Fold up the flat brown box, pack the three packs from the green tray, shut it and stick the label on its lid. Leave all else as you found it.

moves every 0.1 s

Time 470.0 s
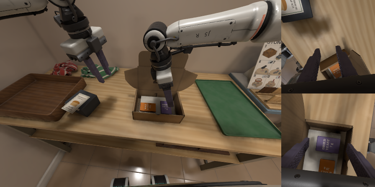C545 R535578325534594501489505401096e579503296 L461560338510599512543484589039e396503283 E497546

R525464497501500510500 L514492497498492502500
R530466496501500511500 L521489496497489503500
R531467497501500511500 L523488497496488503500
R531469503501499510500 L525489502496488503500
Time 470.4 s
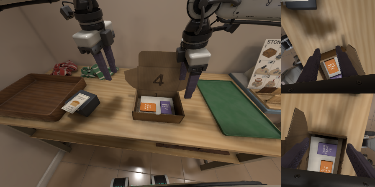C545 R548563324517598504489506401096e599500285 L470555336504600509528491595039e405499287 E497546

R529473511500499510500 L526490509496488503500
R523480522498500508500 L525494517495491502500
R518487531496501506500 L523497525495493501500
R513492535496500505500e491501509 L520500530495495501500
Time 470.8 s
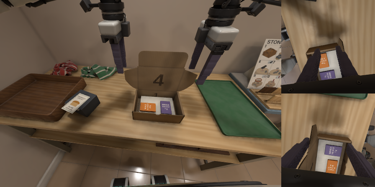C545 R558554334504600500488501401096e606502280 L481553344500600501515499599039e424498293 E497546

R511495534497500505500e487500511 L518500530496496501500
R508496526498500503500 L514500523498497500500
R505498517499500501500 L509500515500498500500
R501499508500500500500 L503500508
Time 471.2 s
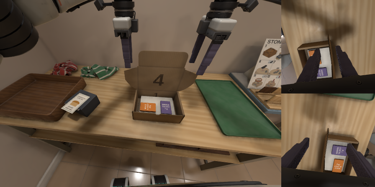C545 R561553344500600497489497401096e601503284 L487553353500600497512503599039e443502296 E497546

hold
R500500500 L500500501500500500500
hold
L500500500
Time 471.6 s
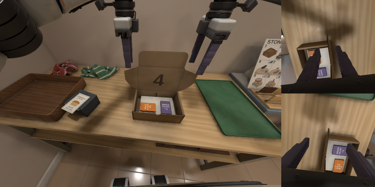C545 R561553344500600497489497401096e601503285 L487553353499600497512503599039e444503296 E497546

R500501500500500500460 L500501500500500500496
R500508500500501500460 L499508499501498500500
R500517499501501500460 L500517498501497500500
R500524499 L499524499
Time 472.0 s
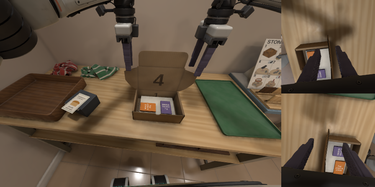C545 R561558344500600498488498401062e602504285 L487558352499600498509502600035e441503296 E497546

R500526499500500500463 L500526499
R500522500 L500522500
R499515500 L500515500
R500508500 L500507499
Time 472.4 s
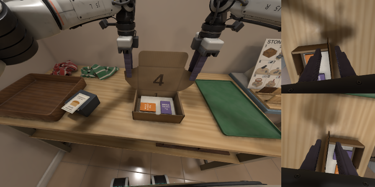C545 R561566344500600498488498401036e604508285 L487566352499600498509502600035e438507298 E497546

hold
L500500500
hold
R500499500500500500464 L500500500500500500464
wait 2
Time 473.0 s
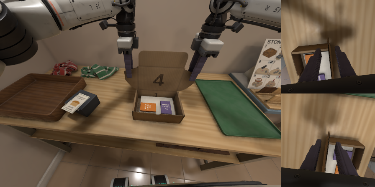C545 R561566344500600498488498401036e605508285 L487567352500600498509502600035e437507298 E497546

hold
hold
hold
R500500499500501500500
